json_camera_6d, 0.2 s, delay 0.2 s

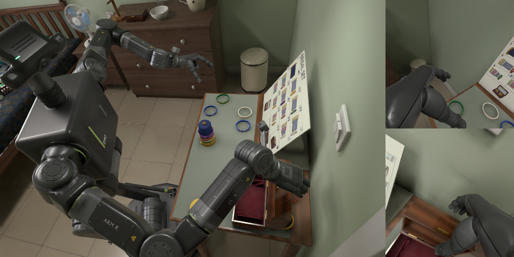R 276 159 746, 13 47 88, 97 12 -20, 83, tips 15 -2 124, 21 96 125, 4 96 125, -12 97 122, -28 96 107. L 55 -265 1141, 73 62 29, -48 77 -42, 94, tips 15 8 124, 23 -101 126, 7 -101 125, -9 -40 66, -21 -39 60. Camera 915, -18 -62 -76
{"right": {"position": [0.276, 0.159, 0.746], "rotation": [0.203, -0.875, 0.439, 0.971, 0.123, -0.205], "gripper": 0.083, "thumb": [0.015, -0.002, 0.124], "index": [0.021, 0.096, 0.125], "middle": [0.004, 0.096, 0.125], "ring": [-0.012, 0.097, 0.122], "little": [-0.028, 0.096, 0.107]}, "left": {"position": [0.055, -0.265, 1.141], "rotation": [0.485, -0.163, -0.859, -0.483, 0.770, -0.418], "gripper": 0.094, "thumb": [0.015, 0.008, 0.124], "index": [0.023, -0.101, 0.126], "middle": [0.007, -0.101, 0.125], "ring": [-0.009, -0.040, 0.066], "little": [-0.021, -0.039, 0.060]}}

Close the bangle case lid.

{"right": {"position": [0.279, 0.167, 0.757], "rotation": [0.203, -0.875, 0.438, 0.971, 0.123, -0.204], "gripper": 0.083, "thumb": [0.015, -0.003, 0.125], "index": [0.021, 0.096, 0.125], "middle": [0.004, 0.096, 0.125], "ring": [-0.012, 0.097, 0.122], "little": [-0.028, 0.097, 0.106]}, "left": {"position": [0.053, -0.265, 1.141], "rotation": [0.485, -0.162, -0.859, -0.483, 0.770, -0.418], "gripper": 0.094, "thumb": [0.015, 0.008, 0.125], "index": [0.023, -0.101, 0.125], "middle": [0.007, -0.102, 0.125], "ring": [-0.009, -0.040, 0.066], "little": [-0.021, -0.039, 0.059]}}
